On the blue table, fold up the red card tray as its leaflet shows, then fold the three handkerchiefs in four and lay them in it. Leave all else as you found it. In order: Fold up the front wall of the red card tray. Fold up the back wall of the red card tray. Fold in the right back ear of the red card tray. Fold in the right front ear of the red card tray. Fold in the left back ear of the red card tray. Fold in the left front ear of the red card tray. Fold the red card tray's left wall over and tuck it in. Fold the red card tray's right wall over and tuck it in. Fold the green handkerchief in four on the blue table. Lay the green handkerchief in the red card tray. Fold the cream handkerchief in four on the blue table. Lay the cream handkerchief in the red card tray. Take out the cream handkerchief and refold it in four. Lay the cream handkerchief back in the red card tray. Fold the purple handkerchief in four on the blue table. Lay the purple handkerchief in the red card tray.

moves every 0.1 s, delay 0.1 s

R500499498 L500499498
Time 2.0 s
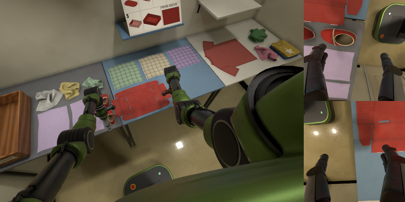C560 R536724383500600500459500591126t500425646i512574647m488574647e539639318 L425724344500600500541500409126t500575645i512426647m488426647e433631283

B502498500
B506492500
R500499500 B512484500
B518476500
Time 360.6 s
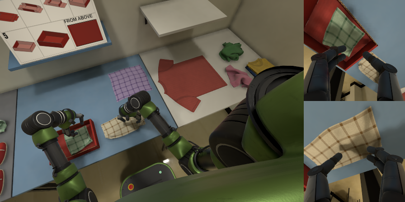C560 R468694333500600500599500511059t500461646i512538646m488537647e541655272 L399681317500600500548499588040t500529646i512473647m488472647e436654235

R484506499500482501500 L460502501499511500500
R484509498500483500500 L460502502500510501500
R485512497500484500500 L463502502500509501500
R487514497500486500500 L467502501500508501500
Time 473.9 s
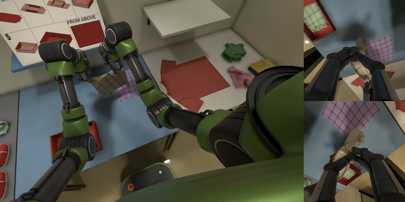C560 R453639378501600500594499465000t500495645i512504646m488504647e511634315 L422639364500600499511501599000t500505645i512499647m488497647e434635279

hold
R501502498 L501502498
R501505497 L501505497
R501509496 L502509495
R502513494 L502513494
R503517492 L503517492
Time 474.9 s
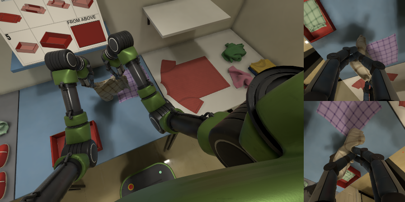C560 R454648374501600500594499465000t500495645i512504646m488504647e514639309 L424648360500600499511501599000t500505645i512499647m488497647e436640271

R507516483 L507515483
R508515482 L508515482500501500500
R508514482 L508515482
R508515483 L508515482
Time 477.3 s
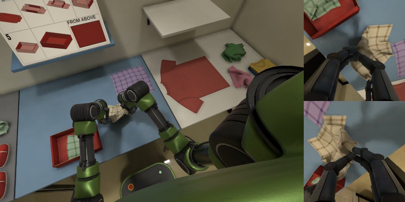C560 R470681340501600500594499465000t500495645i512504646m488504647e541655273 L439682327500600500517500599000t500505645i512499647m488497647e444655227

R508515483 L508515483
R508516483 L508515482500501500500
R508516483 L508515483
R508515483 L508515483500502500500
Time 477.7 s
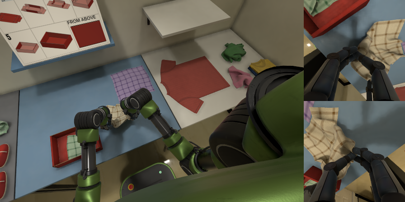C560 R472687335501600500594499465000t500495645i512504646m488504647e546655267 L442687321500600500519500598000t500505645i512499647m488497647e445655220

R508515483 L507515483
R508515483 L507515483
R508515483 L508516482500501500500
R508516483 L508515483
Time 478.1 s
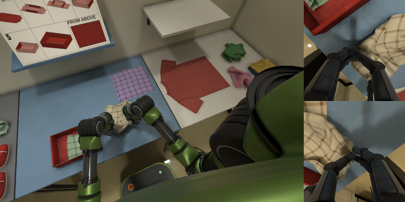C560 R475692330501600500594499465000t500495645i512504646m488504647e550655263 L444692316500600499520500598000t500505645i512499647m488497647e445654215

R508516483 L508515483500501500500
R508515483 L507515483500501500500
R508515483 L508515483500502500500
R507513484 L507514484
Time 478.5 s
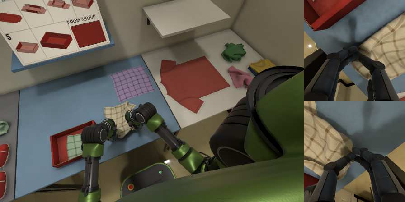C560 R478698323501600500594499465000t500495645i512504646m488504647e556654258 L447698310500600499521500598000t500505645i512499647m488497647e445653206

R507512486 L507512486
R505509489 L505509488500501500500
R504507492 L504506491
R502504495 L502504494
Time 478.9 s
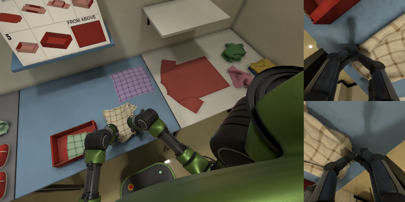C560 R480702319501600500594499465000t500495645i512504646m488504647e559653255 L449702306500600499523500597000t500505645i512499647m488497647e444653203

hold
hold
hold
hold
hold
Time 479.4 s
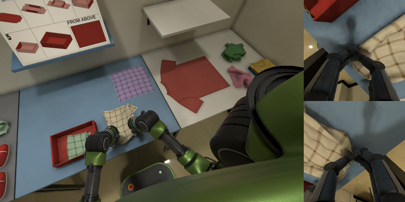C560 R480703318501600500594499465000t500495645i512504646m488504647e560653255 L450703304500600499523501597000t500505645i512499647m488497647e444652201

hold
hold
hold
hold
hold
hold
hold
hold
hold
R500500499
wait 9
Rt500525484i500482489m500478487 Lt500482490i500515492m500517491
Rt500510493i500494495m500492494 Lt500494495i500503496m500504495
Rt500492499i500510500m500510499 Lt500510500i500487500m500489499
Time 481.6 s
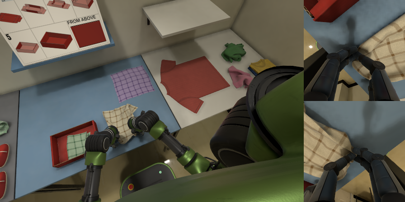C560 R480703318501600500594499465000t500495645i512505646m488504647e560653255 L450703304500600499523501597000t500505645i512499647m488496648e444652201

Rt500483500i500516500m500514499 Lt500517501i500486499m500483499
Rt500481501i500517501m500518500 Lt500519502i500482500m500482500
Rt500488502i500511501m500512501 Lt500511501m500489501
Rt500496501i500504501m500506501 Lt500504500i500493500m500496500
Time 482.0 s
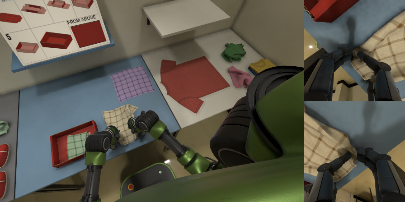C560 R480703318501600500594499465018t500481645i512517646m488516646e560653255 L450703304500600499523501597018t500519645i512486646m488483646e444652201

Rm500501500 Li500498501
Rt500501500 Lt500499500
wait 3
R500496499 L500496499
R501492499 L500492499
R501486500 L500486499
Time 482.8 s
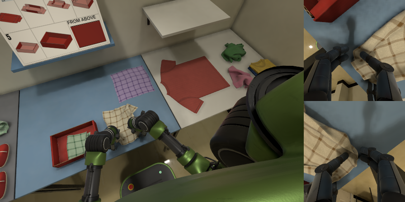C560 R480703318501600500594499465026t500478646i512521647m488521646e560653255 L450703304500600499523501597026t500522646i512479647m488479646e444652201

R502482501500500501500 L499482500
R500481506 L497481505
R499483511500501502500 L495483511500499500500
R496488518501502503500 L493487519500498500500
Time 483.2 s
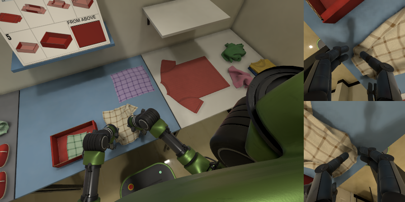C559 R480697320500600500594500465026t500478646i512521647m488521646e559653255 L449697305500600500523500597026t500522646i512479647m488479646e444653204

R494492524501502504500 L491492524500497500500
R492495528502502504500 L489494528
R492496530502502504500 L489496530501497501500
R492496530502502504500 L489496530
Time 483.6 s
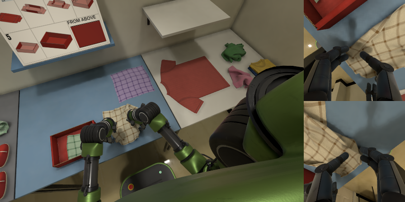C560 R478694328495600502593505463026t500478646i512521647m488521646e554654259 L446694314501600500520500598026t500522646i512479647m488479646e445654213

R493496529502501504500 L489496530501497501500
R493496529502501504500 L489496529
R492496529502502504500 L489496529500497500500
R492498529502502504500 L489499529
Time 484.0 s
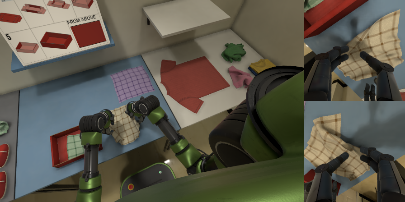C560 R475693337491600503592509462026t500478646i512521647m488521646e550655262 L442693323500600500517500598026t500522646i512479647m488479646e445655221

R492501528502502505500 L489502529500497500500
R492505528502502505500 L490507527
R493508527503502505500 L490511526501498500500
R493510527503502505500 L490513526
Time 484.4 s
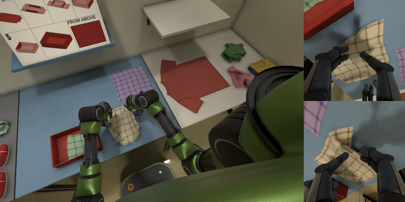C560 R472693347486599506590515460026t500478646i512521647m488521646e545655268 L438694333500600500514500599026t500522646i512479647m488479646e444654232

R493511526503502506500 L490514526501498500500
R493511524503502506500 L491513524
R494510521502501505500 L493512521
R496508516502501503500 L494509516
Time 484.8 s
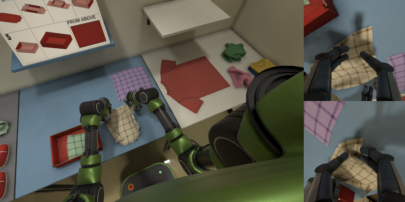C560 R469697357480598509588522458026t500478646i512521647m488521646e543655272 L435699343500600500513500599026t500522646i512479647m488479646e443653240

R497505511502501502500 L496507511500499501500
R498503505
R499500502501500501500
R500500500
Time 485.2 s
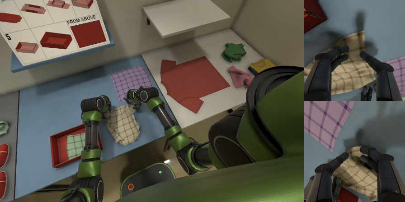C560 R468700362477597511587526458026t500478646i512521647m488521646e541654274 L433702347500600500512500599026t500522646i512479647m488479646e442652244

L500499500
hold
L500500500
R499502498 L499502499
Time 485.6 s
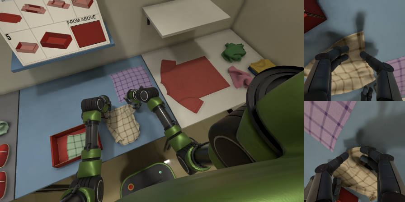C560 R468700362476597511587526458026t500478646i512521647m488521646e541654274 L433702348499600500511500599026t500522646i512479647m488479646e442652245

R498505498 L498505498
R498508497 L497507497501500499500
R498508497 L496508497
R497508497 L496508497
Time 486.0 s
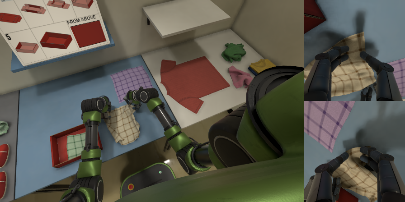C560 R467702362476597511587526458026t500478646i512521647m488521646e541654274 L432703347500600500511500599026t500522646i512479647m488479646e442652244

R497508497 L497508498
R498506498 L498506498
R499504499 L499505499
R500503499 L499503499i500499500
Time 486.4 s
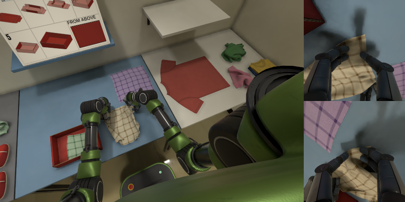C560 R466704361476597511587526458025t500478646i512520646m488521646e541654275 L431705347500600501511499599025t500522646i512480646m488479646e441652244

R500501500m500501501 L499502499m500500501
hold
Ri500502501 L500501499i500498501
R500501499
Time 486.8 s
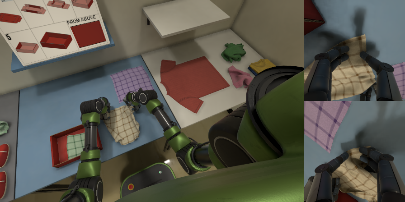C560 R466704361476597511587526458025t500478646i512520646m488520646e541654275 L431705348500600501511499599025t500522645i512480646m488479646e441652244

Ri500503501m500502501 Lt500501500
Lm500499501
hold
Rm500502501 Li500498501
R501502499500499500500i500503501
R501502500500497500500
R502501501500494499500 Lm500498500
R503501503500491499500i500504501m500503501
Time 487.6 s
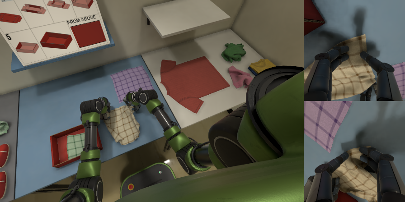C560 R466704361476597511588526460025t500478646i512520646m488520646e540654275 L431705347500600501511499599026t500523645i512479647m488480647e441652244

R504501505501488500500 L500501499
R504502506500486500500m500503501 Li500498501
R504502507500484500500
R503502507500484500500
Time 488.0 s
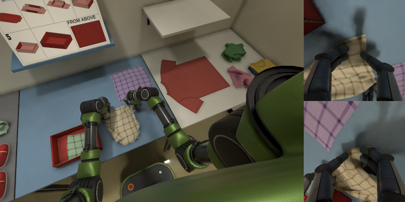C560 R467704363475597507593526473026t500478646i512521646m488520646e539654279 L431705347500600501511499599027t500523645i512479647m488478647e441652244

R504501507500483500500
R504502507500483500500m500504501
R504502508500484500500 Li500497501
R504502507500485500500 Lm500500501
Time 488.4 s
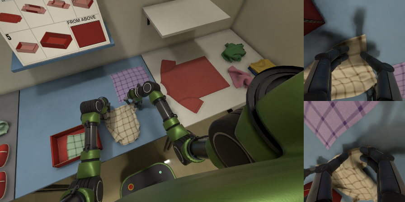C560 R468704365475597503596526489026t500478646i512521646m488520646e537653284 L431705347500600501511499599027t500523645i512479647m488478647e441652244

R504502507500485500500
R504502506500486500500
R504502505500488500500
R503502504500490500500
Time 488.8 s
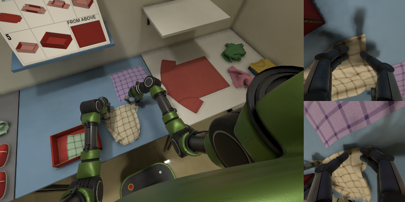C560 R469704368474597498596526508026t500478646i512521646m488520646e535651292 L431705347500600501511499599027t500523645i512479647m488479647e441652244

R503502503500493500500m500505502
Li500498500
R501502500500498500500
Lm500500499
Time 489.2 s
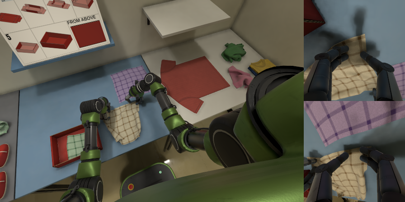C560 R470704369475597496595526516026t500478646i512521646m488520646e534650294 L431705347500600501511499599027t500523645i512478647m488479647e441652244

Ri500503502
hold
R500500500 Lt500499500i500500501
R500499499500502499500i500503501
R501499499500504498500m500505501
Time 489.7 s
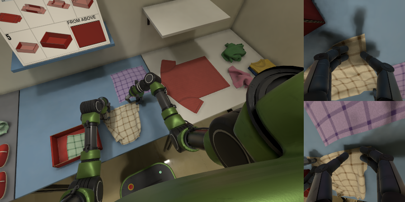C560 R470704369475597496595526516026t500478646i512521647m488521647e534650295 L431705347500600501511499599027t500523645i512478646m488479646e441652244

R501496499500507496500
R501493498500510495500
R500492498500514494500i500500499m500501500 Li500501500
R500494496499516494500i500498499m500497499
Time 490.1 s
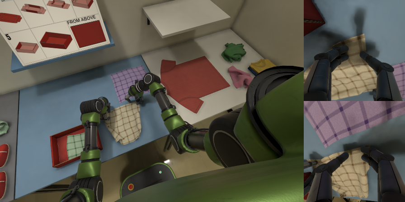C560 R470702369479598498598521507030t500478646i512524648m488525648e534651292 L431705347500600501511499599026t500522645i512478647m488479646e441652244

R501497495499518494500m500496499
R502499495499518495500 Li500501500
R502500495499518495500
R502500495499518495500
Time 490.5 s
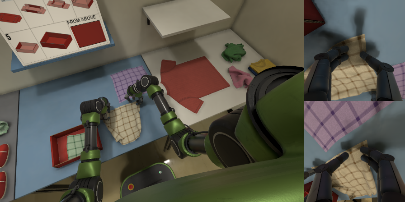C560 R471702367486599500598514486027t500478646i512522647m488522647e535652287 L431705347500600501511499599026t500522645i512478647m488479646e441652244

R501499495499518494500
R501500494499518494500i500499500
R501500494499518494500 Li500501500
R501500495499518495500
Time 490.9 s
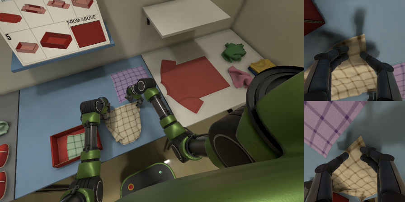C560 R471702366492600501594508467027t500478646i512522647m488522647e535653285 L431705347500600501511499599026t500522645i512479646m488479646e441652244

R501501496499517495500
R501503496499516496500
R501506497499512497500 Li500501501
R501508497500508498500
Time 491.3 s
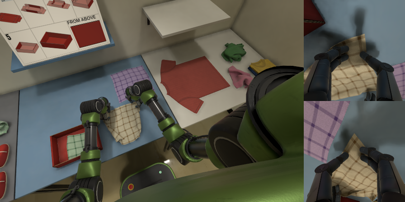C560 R472703365499600500584501446026t500478646i512521647m488522647e535653283 L431705347500600501511499599026t500522645i512479646m488479646e441652244

R501506498500504499500
R501503499
hold
hold
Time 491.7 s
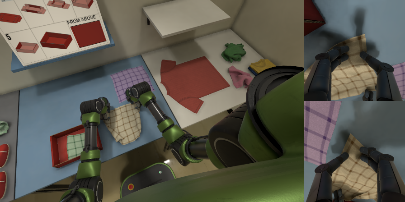C560 R472705364500600500581500442026t500478646i512521647m488522647e535653283 L431705347500600501511499599026t500522645i512480647m488479646e441652244

hold
R500500499
R500503499500501500500 L501502499
R500505499500502500500 Li500499500
R500506499
R500506499 L501503499
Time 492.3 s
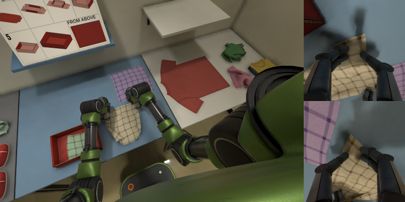C560 R472705365500600500581500441026t500478645i512521647m488521647e535653283 L431705347500600501511499599025t500522645i512480647m488479646e441652244

R501505499
R501504499 Lm500500501
R501503499
Lt500501500
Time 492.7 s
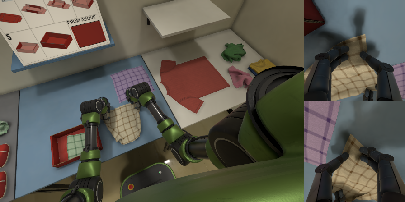C560 R472705365500600500580500440025t500478645i512521647m488521647e535653283 L431705348500600501511499599025t500522645i512480646m488479646e441652244

Ri500501500 Li500498501
hold
Rt500499500m500499500
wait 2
Rt500504500i500496500m500495500 Lt500495500i500504500m500505500
hold
Ri500496500 Lt500495500i500504500
R501502499t500504500i500496500m500496500 Lt500495500i500504500m500504500
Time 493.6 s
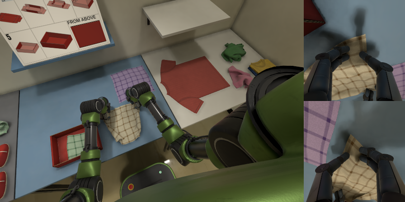C560 R472705365500600500580500440019t500481645i512518646m488517646e535653283 L431705347500600501511499599019t500519645i512482646m488483646e441652244

Ri500496500m500496500 Lt500495500i500504500m500504500
R501503499t500504500i500496500m500496500 Lt500495500m500504500
Ri500496500m500496500 L500503498t500495500i500504501m500504501
Rt500503501i500496501m500496501 Lt500495500i500504501m500504501
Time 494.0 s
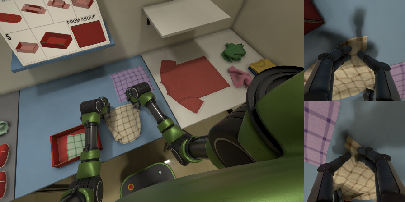C560 R472705365500600500580500440011t500485645i512514646m488513646e535653283 L431705348500600501511499599011t500514646i512486646m488486646e441652244

Rt500503501i500496501m500496501 L500503498499500500500t500495500i500504500m500505500
Rt500504500i500496500m500496500 Lt500495500i500505500m500505500
Rt500505500i500495500m500495500 Lt500495500i500505500m500505500
Rt500505500i500495500m500495500 Lt500495500m500505500
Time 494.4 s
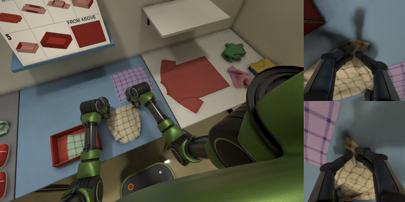C560 R472705365500600500580500440003t500489645i512509647m488509647e535653283 L431705348500600501511499599000t500509646i512491646m488492647e441652245

R501503498i500495500m500495500 Lt500494500i500505500m500505500
Rt500500501i500495500m500495500 Lt500494500i500505500m500506500
R501503498i500494500m500494500 L501503497t500496499i500505500m500506499
Rt500506498i500495498m500495498 Lt500491496i500505498m500506497
